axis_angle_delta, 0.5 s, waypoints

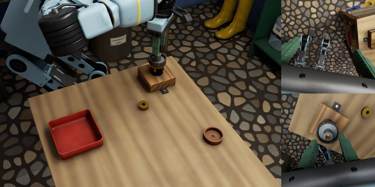R 413 -351 151, 0 -1 -100, -33 -94 1, 43. L 425 -76 262, 0 0 -100, 0 -100 0, 110. Camera 379 -1176 782, -2 70 -72, 100 4 2

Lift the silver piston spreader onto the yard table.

right position: 0.0 0.1 -3.2; rotation: 0.79 -0.25 -0.55 0.1
left position: 0.0 0.0 0.0
